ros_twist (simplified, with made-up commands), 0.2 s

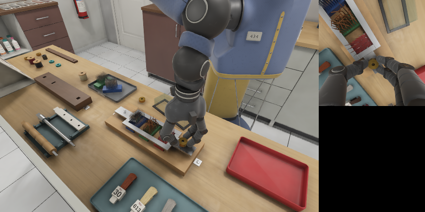R 694 -432 71, 0 0 -100, -33 94 0, 19, tips 0 -20 176, 15 21 178, -15 22 177. Base. Camera 1036 -486 512, -75 -3 -66, -3 100 -1

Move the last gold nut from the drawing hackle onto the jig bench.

twist: {linear: {x: 0.005, y: 0.004, z: 0.000}, angular: {x: 0.00, y: 0.00, z: 1.65}}
gripper: {position: 0.003}
thumb: {thumb_x: 0.000, thumb_y: 0.018, thumb_z: -0.009}
index: {index_x: 0.000, index_y: -0.017, index_z: -0.010}
middle: {middle_x: 0.000, middle_y: -0.021, middle_z: -0.010}
cmd_vel: {linear: {x: 0.000, y: 0.000}, angular: {z: 0.00}}
